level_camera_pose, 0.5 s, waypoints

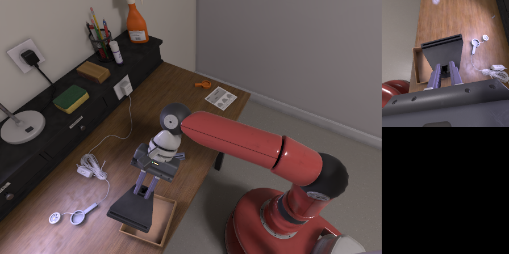R -133 556 186, -43 74 -52, -90 -29 32, 20. Camera 662, -1 81 58, 100 1 0
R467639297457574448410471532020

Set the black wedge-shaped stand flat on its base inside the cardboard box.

R464642292458574447409467527013
